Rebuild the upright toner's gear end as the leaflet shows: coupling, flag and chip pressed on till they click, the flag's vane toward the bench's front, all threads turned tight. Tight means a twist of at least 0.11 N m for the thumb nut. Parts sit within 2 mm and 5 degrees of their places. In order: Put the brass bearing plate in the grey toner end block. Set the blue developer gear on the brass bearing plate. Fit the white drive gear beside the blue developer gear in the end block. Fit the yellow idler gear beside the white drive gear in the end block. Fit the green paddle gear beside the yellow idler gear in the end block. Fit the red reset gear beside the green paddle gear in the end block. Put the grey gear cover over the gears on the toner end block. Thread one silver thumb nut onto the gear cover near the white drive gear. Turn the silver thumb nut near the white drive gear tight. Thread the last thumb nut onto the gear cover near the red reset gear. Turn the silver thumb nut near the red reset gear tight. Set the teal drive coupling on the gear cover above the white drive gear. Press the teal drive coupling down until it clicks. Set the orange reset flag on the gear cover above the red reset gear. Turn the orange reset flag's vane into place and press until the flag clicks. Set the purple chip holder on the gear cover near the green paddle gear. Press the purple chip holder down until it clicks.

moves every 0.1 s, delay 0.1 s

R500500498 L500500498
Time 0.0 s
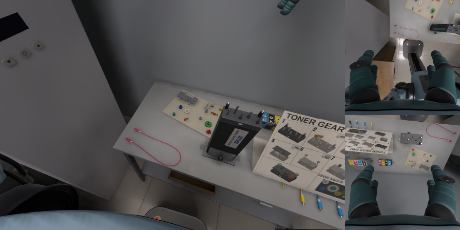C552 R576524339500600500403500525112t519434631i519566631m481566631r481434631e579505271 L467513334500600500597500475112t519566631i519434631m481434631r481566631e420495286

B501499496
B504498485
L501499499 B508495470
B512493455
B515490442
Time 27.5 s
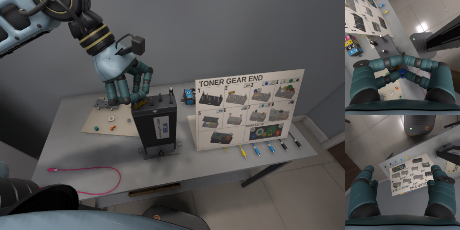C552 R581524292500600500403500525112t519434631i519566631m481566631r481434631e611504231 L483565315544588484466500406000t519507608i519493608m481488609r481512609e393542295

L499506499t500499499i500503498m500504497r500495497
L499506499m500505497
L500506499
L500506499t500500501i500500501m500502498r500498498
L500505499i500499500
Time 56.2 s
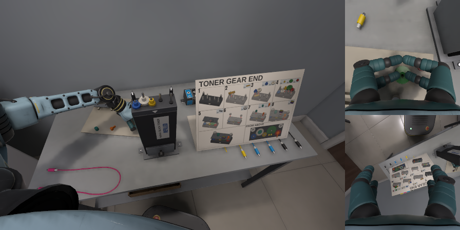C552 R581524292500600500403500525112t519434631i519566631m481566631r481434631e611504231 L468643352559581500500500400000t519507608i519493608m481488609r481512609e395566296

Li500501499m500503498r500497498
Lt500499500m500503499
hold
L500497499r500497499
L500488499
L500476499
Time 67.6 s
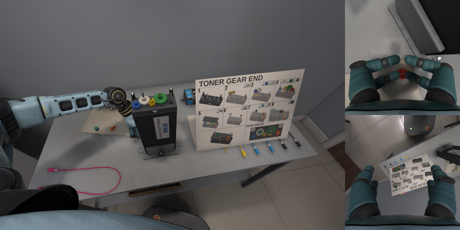C552 R581524292500600500403500525112t519434631i519566631m481566631r481434631e611504231 L472644339544588484466500406005t519510609i519489609m481488610r481512610e397567298

Lt500496500i500505500m500500499r500500499
Lt500500499i500501498m500504498r500496498
Li500501497
hold
Lt500499499i500502498m500504498r500496498
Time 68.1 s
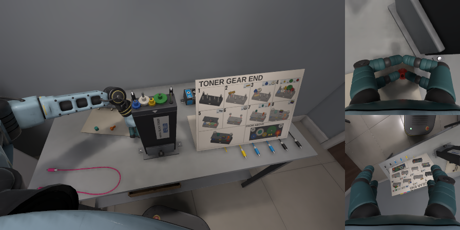C552 R581524292500600500403500525112t519434631i519566631m481566631r481434631e611504231 L472644339544588484466500406000t519507609i519493608m481488609r481512609e397567298

Lt500498499i500503498m500506497r500494497
L500498499
L500488499t500500499i500501499m500503498r500497498
L499476500t500501500i500501500
L498460501500501500500t500501500i500501500m500503498
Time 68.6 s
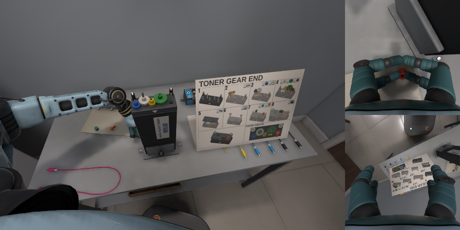C552 R581524292500600500403500525112t519434631i519566631m481566631r481434631e611504231 L472643338544588484466500406000t519506608i519493608m481488609r481512609e397566298

L496448502500502500500t500499500i500501500
L493435505500504500500i500501499m500504498r500496498
L490426507500505500500t500497499i500503498m500506497r500495497
L488419508500506500500t500499499i500501499m500504498r500497498
L487416509499507500500t500500499i500500499m500503499e500477504
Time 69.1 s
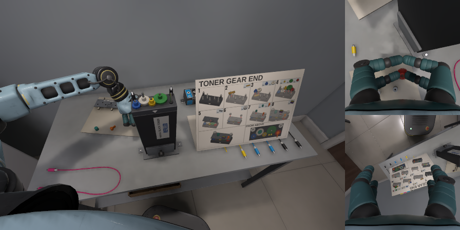C552 R581524292500600500403500525112t519434631i519566631m481566631r481434631e611504231 L470617341543589483462501408000t519506608i519494608m481488609r481512609e393558295

L487415509499507500500t500501500m500503498
L488415509499507500500t500499500
L490415507499507500500i500501499m500504497r500496498
L494415504499508500500t500498499i500503498m500506496r500495497
L508419495499509500500t500499500i500501500m500503498r500497498
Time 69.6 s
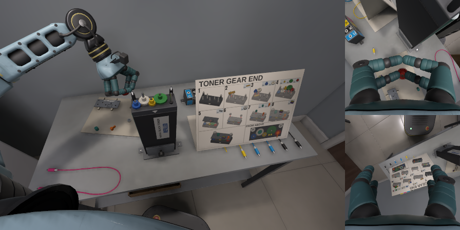C552 R581524292500600500403500525112t519434631i519566631m481566631r481434631e611504231 L465584344542588479454501411000t519507608i519493608m481488610r481512609e394551298

L524427484499509500500t500501500
L544446470500509500500t500501500e526479521
L558466460500508500500t500500499
L567485454500508500500t500499499i500501499m500504497r500496498
L570496452499507500500t500498499i500503498m500505496r500495497
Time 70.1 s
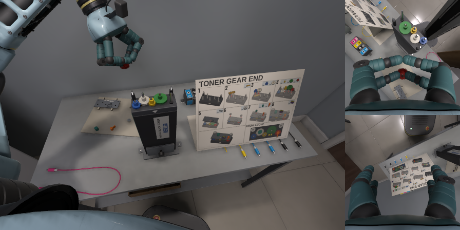C552 R581524292500600500403500525112t519434631i519566631m481566631r481434631e611504231 L476557337538589474444500417000t519507608i519493608m481488609r481512609e403542306

L567503453499507499500t500498499
L561506457499506499500t500499500i500501500m500503498r500497498
L543512469i500500501e524499512
L525516481i500499500
L510514492i500500499
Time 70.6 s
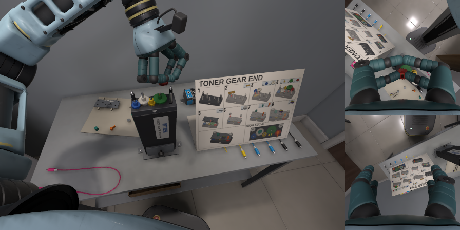C552 R581524292500600500403500525112t519434631i519566631m481566631r481434631e611504231 L502558319535589470436499423000t519507608i519493608m481488609r481512609e417541314

L503509496
Li500502499m500504498r500496498
Lt500498499i500503498m500505497r500495497
Lt500500499i500501499m500503498r500497498
Lt500500499i500501500
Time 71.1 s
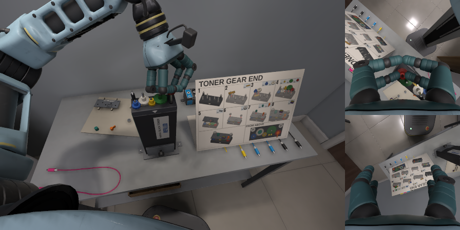C552 R581524292500600500403500525112t519434631i519566631m481566631r481434631e611504231 L505562317536588470436500423000t519506608i519493608m481488609r481512609e417542314

Lt500501500
L499500499501500500500t500499500
L499502500504500503500
L499503500507500506500t500498499i500502498m500505497r500495497
L500505500507500507500t500499500i500500499m500503499r500497499
L500505499
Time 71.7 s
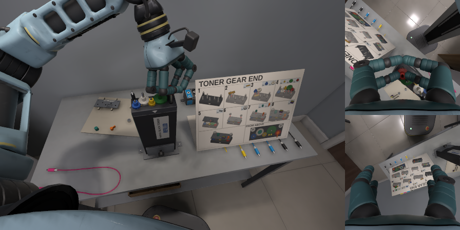C552 R581524292500600500403500525112t519434631i519566631m481566631r481434631e611504231 L505563317532591474436501423000t519507608i519493608m481488609r481512609e418541314

L500506499m500503498
L499506499i500501500m500503498r500497498
L499506500t500499499i500502499m500504497r500496497
L499506500i500504498m500506496r500494496
L499506499i500501500m500504498r500497498
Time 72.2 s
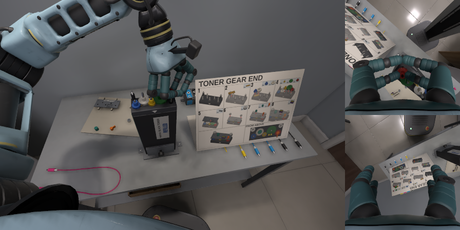C552 R581524292500600500403500525112t519434631i519566631m481566631r481434631e611504231 L505565318530593476436501423000t519506608i519493608m481488609r481512609e419541315

L499506499t500501500m500503499
L499506499t500501500
L500506499t500499500m500503498
L500506499t500499499i500501499m500504497r500496498
L500506499t500498499i500503498m500506496r500495497
